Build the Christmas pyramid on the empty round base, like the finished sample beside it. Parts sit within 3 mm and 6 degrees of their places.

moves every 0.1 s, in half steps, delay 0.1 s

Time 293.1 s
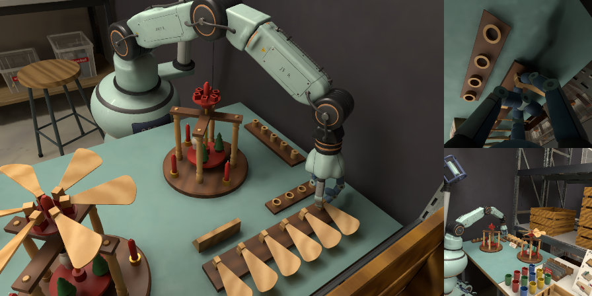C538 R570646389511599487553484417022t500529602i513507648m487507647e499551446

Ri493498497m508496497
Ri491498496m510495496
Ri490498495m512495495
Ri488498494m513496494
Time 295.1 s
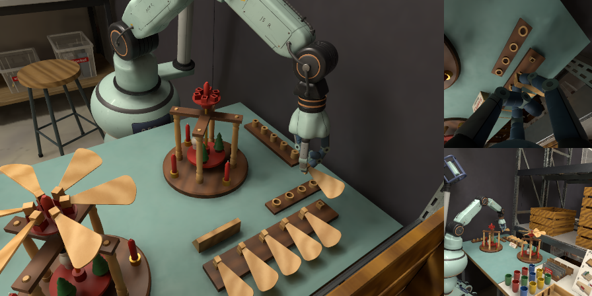C538 R554621397511599488558483420019t500529602i511505646m488504647e484525455

R399426556502488504500
R397426556502488504500
R399426554502488502500
R399426554502488502500
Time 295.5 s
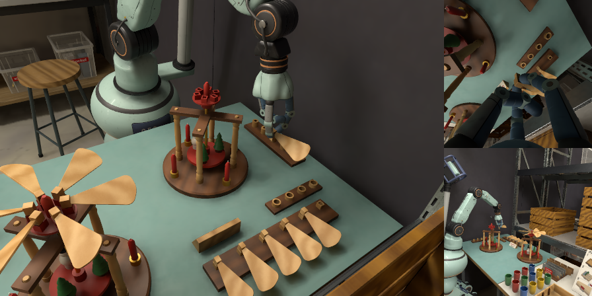C538 R533605409511599488565484426019t500529602i511505646m488504647e465506468

R401430552504488504500
R405432552504488504500
R415440545502490504500
R428452538502492504500
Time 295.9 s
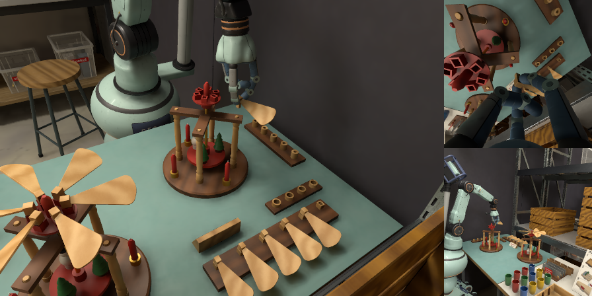C538 R511589421512599490572485432019t500529602i511505646m488504647e446496484

R448470527502494502500
R467484518502496502500
R482500507
R492512498
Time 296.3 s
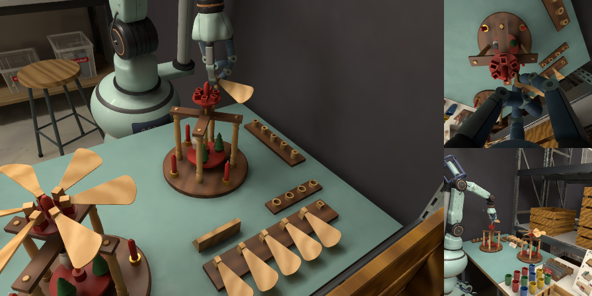C538 R500582427511599491575486435019t500529602i511505646m488504647e436493494

R498514494
R500508496
R500504498
hold
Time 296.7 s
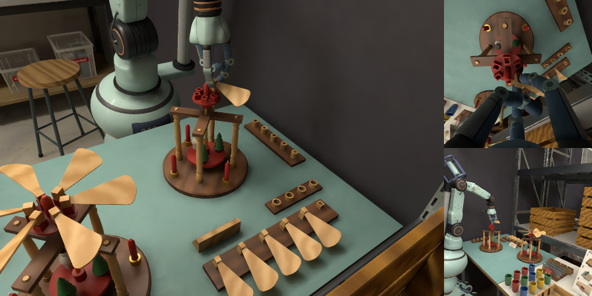C538 R498584426510599492575487435019t500529602i511505646m488504647e437493493

hold
hold
hold
R500500500498498500500
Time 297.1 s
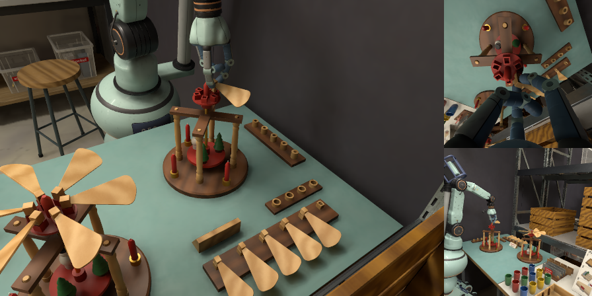C538 R498584426510599491575487435019t500529602i511505646m488504647e437493493

R500500498496496500500
R500502498494494500500
R500502498492492500500
R500504498490492499500
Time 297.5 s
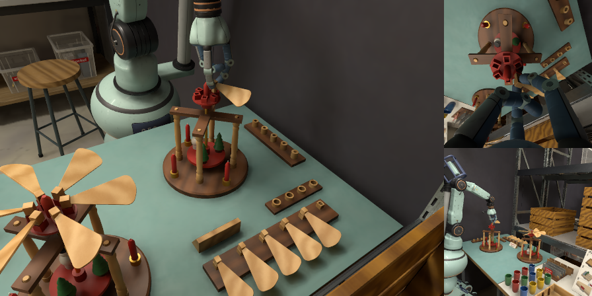C538 R499585426511599489577484439019t500529602i511505646m488504647e436493494

R500506494494494500500
R500508494
R500508492
R500508494
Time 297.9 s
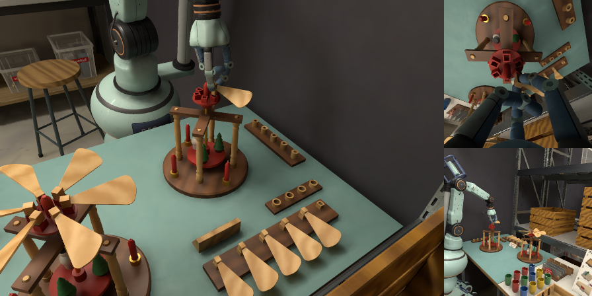C538 R499586425511598486579482442019t500529602i511505646m488504647e436493494

R500506498
R500504502
R500502502
hold
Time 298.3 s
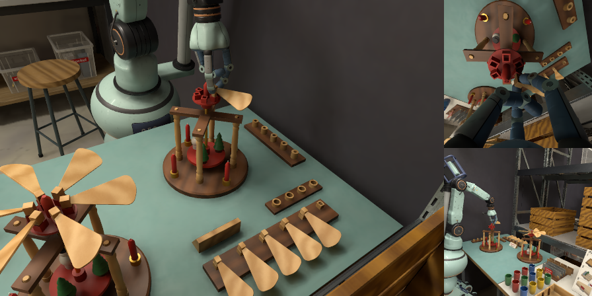C538 R499587424511598486579482442019t500529602i511505646m488504647e437493494

hold
R500502500498500500500
R500506500498502500500
R502510502498502500500
R502512502496502500500
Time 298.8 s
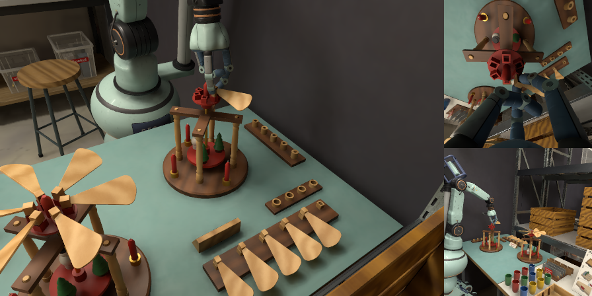C538 R499588425511598485579482442019t500529602i511505646m488504647e437493494

R500512500
R500508500498502500500
hold
hold
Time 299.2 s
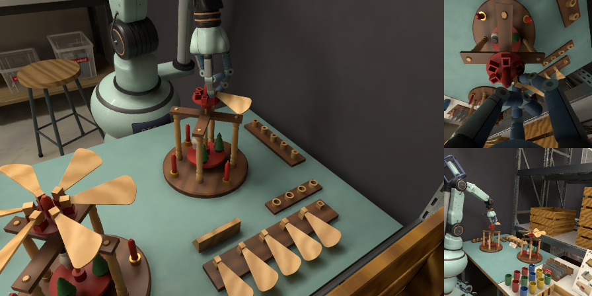C538 R499590425511598483578481441019t500529602i511505646m488504647e437493493

hold
Ri509505499m492505500
Rm491505499
hold
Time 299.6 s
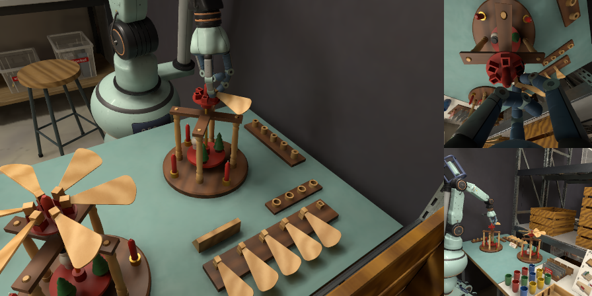C538 R499590425511598482578481441022t500529602i513507645m487505647e437493493

Ri508505500m493504500
Ri502502501m499502500
Ri499501501
Rm502500500
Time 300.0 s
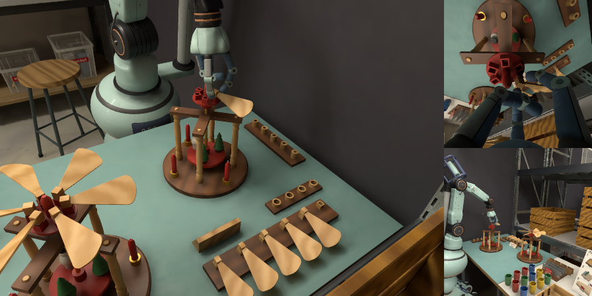C538 R499590425511598482578481441034t500529602i521511645m480510646e437493493

Ri497499501m502500500
hold
hold
R500484500
R500468500
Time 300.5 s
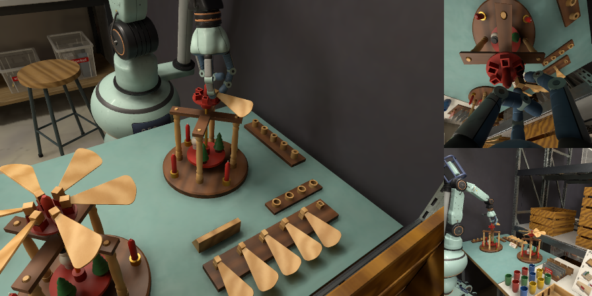C538 R499590425511598482578481441031t500529602i518511647m482510646e437493493

R502462502
R510468505
R535484510500502500500
R563504516500506500500
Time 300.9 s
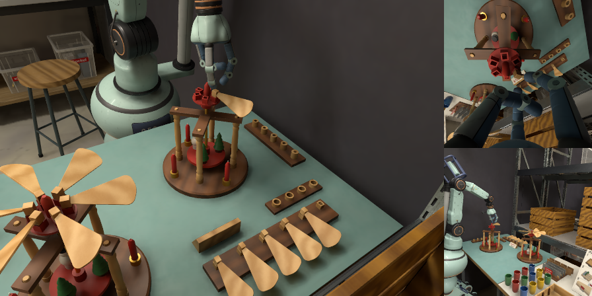C538 R500583425511598482578480441031t500529602i518510647m482510646e435493495

R589524519502508500500
R601536516502508498500
R603546492502510496500
R600554464504514496500
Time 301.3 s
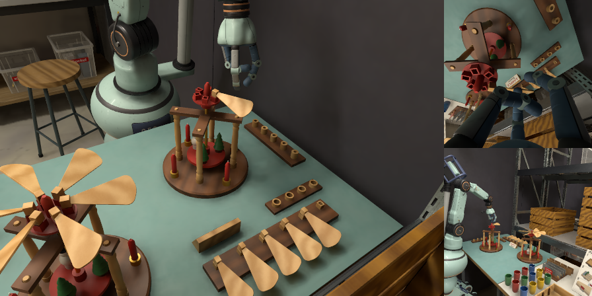C538 R517587429510598483575481437031t500529602i518510647m482510646e444495487

R592560433504516496500
R581562415504514496500
R570564400502514496500
R562562394502516496500
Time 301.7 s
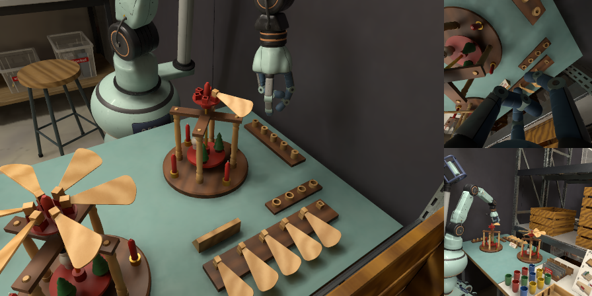C538 R537599417509598485568483428031t500529602i518510647m482510646e465504472

R559564389502516496500
R557566391502514496500
R550572397502514498500
R543578410500512498500
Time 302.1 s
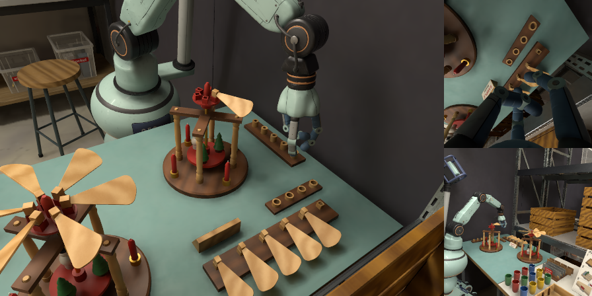C538 R550613395509599487559484421031t500529602i518510647m482510646e481521456

R530578438498508498500
R514574465498504498500
R503560484
R500548494
